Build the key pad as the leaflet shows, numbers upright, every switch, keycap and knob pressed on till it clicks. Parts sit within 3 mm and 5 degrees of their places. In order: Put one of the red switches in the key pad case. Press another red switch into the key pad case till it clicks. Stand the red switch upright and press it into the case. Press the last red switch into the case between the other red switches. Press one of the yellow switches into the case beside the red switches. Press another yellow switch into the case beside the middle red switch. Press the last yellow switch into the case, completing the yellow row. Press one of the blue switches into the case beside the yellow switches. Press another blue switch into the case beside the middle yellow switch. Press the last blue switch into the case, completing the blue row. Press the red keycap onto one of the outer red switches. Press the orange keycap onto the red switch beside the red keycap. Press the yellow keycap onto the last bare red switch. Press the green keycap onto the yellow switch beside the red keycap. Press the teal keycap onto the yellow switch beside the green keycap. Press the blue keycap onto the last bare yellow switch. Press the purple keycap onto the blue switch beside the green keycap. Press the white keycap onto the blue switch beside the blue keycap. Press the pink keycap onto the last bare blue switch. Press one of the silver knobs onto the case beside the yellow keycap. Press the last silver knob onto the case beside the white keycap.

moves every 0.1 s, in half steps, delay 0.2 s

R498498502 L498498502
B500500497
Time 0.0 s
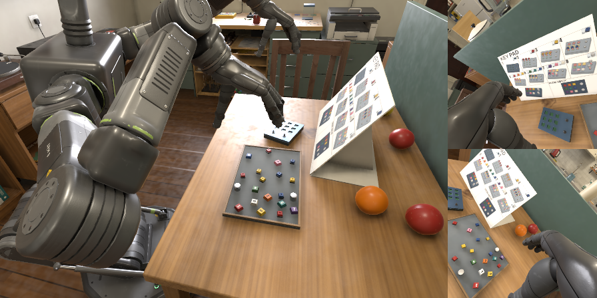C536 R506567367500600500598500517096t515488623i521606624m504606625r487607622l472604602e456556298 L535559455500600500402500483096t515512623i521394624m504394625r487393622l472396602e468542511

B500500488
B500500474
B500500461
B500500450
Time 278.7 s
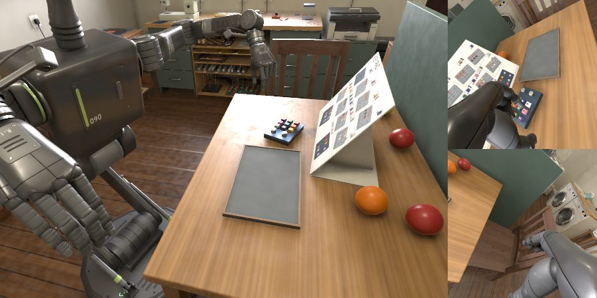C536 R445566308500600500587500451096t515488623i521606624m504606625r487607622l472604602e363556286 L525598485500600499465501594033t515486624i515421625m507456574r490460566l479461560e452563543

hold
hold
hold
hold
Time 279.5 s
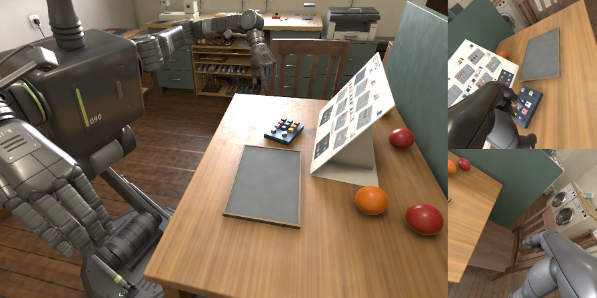C536 R445566308500600500587500451096t515488623i521606624m504606625r487607622l472604602e363556286 L525598485500600499465501594033t515486624i515421625m507456574r490460566l479461560e452563543

done
